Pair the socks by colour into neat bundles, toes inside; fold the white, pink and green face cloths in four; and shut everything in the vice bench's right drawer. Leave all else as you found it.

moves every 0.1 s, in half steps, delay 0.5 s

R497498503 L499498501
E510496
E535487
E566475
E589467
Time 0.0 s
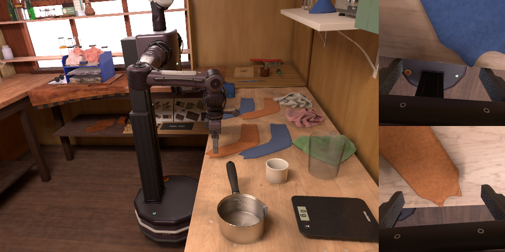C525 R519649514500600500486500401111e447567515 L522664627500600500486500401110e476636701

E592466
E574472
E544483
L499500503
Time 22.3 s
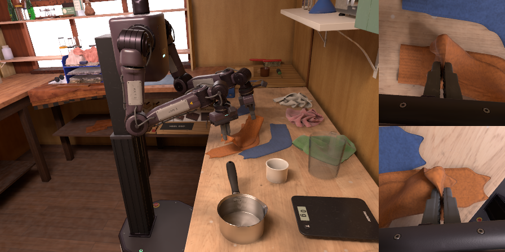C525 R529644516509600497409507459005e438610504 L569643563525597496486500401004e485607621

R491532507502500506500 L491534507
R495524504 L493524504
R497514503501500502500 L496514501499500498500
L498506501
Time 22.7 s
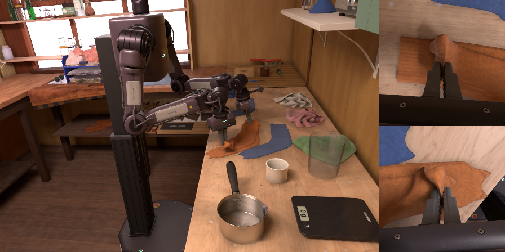C525 R527650518504600499409503459005e437610506 L566650566525597496486500401004e482608623

hold
hold
hold
hold
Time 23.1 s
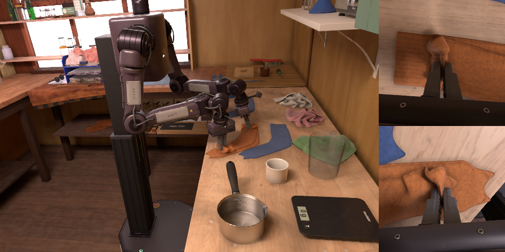C525 R525657519500600500409500459005e437611510 L565656567526597496486500401004e480609625

R498502501 L498500501
R498506501 L498504501
R498508501 L498506501
R498508501
R498508501 L497502503
R498508501 L499502502
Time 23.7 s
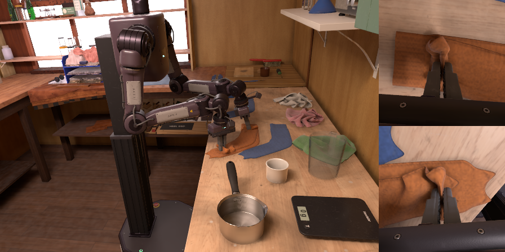C525 R525658519500600500409500459005e437611510 L565657567526597496486500401004e480609625

R496504499500500500510 L501502502500500500510
R493500498501500502504 L501500504500500500505
R491500498501500502510 L500500508500500500511
R491502498 L498502509
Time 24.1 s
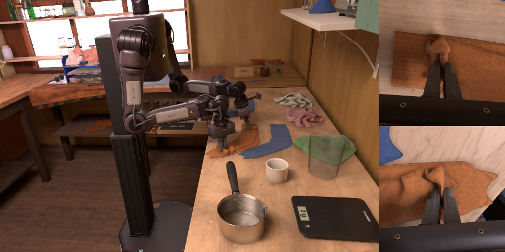C525 R525659519500600500409500459005e436611510 L565658567526597496486500401004e480609625

R491504496498500501515 L498502509500500500518
R489504497 L498502509
R489502497500500500523 L500502506500500500508
R491504496 L500502508
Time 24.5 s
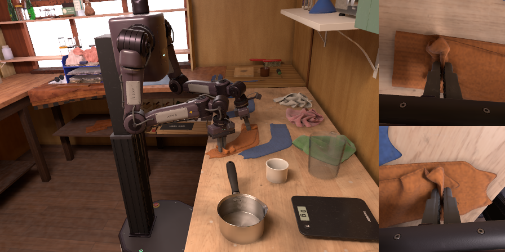C525 R525659519500600500409500459008e436611510 L565658567526597496486500401004e480609625

R493504498500500500508 L502504508500500500508
R491502496 L502504508
R491504496500500500508 L500502506500500500508
R491504498 L500504508
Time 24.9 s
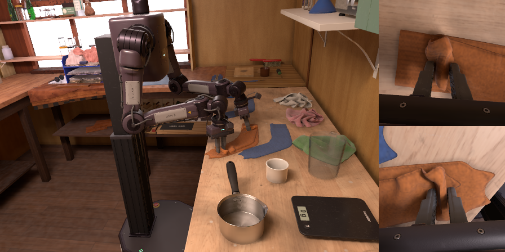C525 R523659519500600500409500459030e434610510 L566658569526597496487500401030e479609626

R491502498499500502508 L500504508502500499507
R491504496499500502500 L498502509
R493504498500500500508 L498504509501500502508
R491502498 L501504510
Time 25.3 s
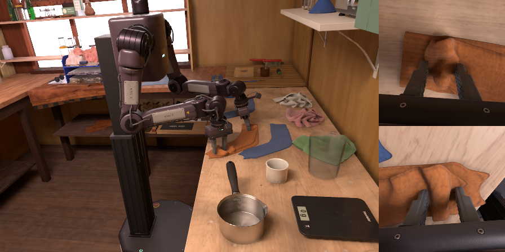C525 R522659518501600500409501459045e433610510 L566658570526597496487499401045e479609626

R493504498
L499502504
hold
hold
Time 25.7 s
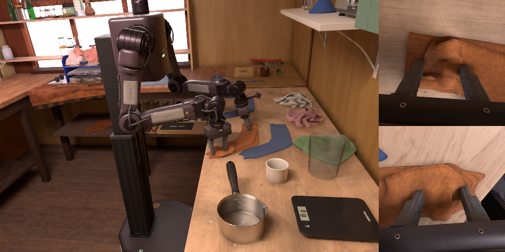C525 R521659517500600500409500459058e432610510 L566658572526596496486500401058e478609626

hold
hold
hold
hold
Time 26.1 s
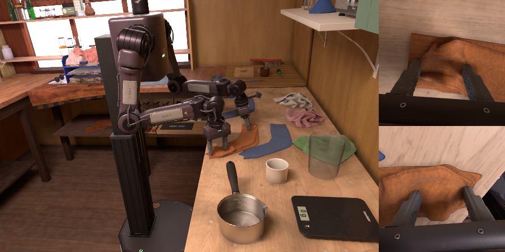C525 R520659517501600500409501459061e431610510 L566658573525597496487499401059e478610626

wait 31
L499494502500500500503
L497488505502500499505
L498478507
L501466510
L499460513
L500460515
L501462518
L502464522500500500497
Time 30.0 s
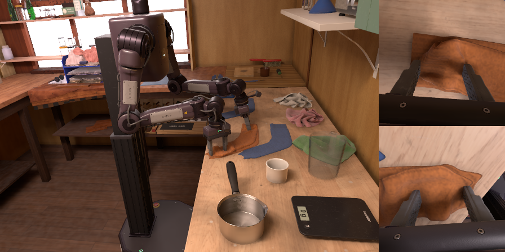C525 R520659517501600500409501459060e431610510 L566657573525597497486500401064e478610627

L501466527
L501470525500500500495
L501478518
L501486512
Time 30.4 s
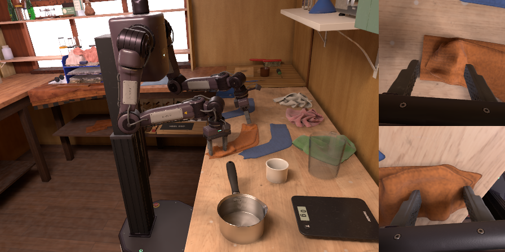C525 R520659517501600500409501459061e431610510 L567647577526597497486500401064e478610627

hold
hold
L498498501
hold
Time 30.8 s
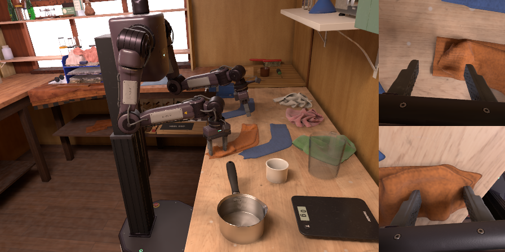C525 R520659517501600500409501459061e431610510 L567641582525597496486500401059e477610627

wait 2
R496504499
R496506499
R496508499
R496510499
hold
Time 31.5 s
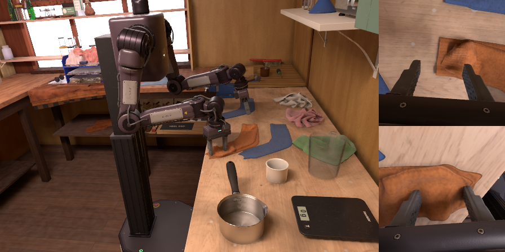C525 R520659517501600500409501459060e431610510 L568640583525597497486500401059e477610627

hold
R496510501499500502492
R498510501
R502510501501500502490
R505510503
R501508504499500502490
R503508503499500502490
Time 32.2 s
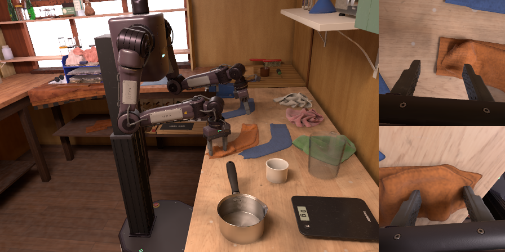C525 R520659517501600500409501459060e431610510 L568640583525597497486500401059e477610627

R502508501501500502490
R503510503
R501508504499500502490
R503508503
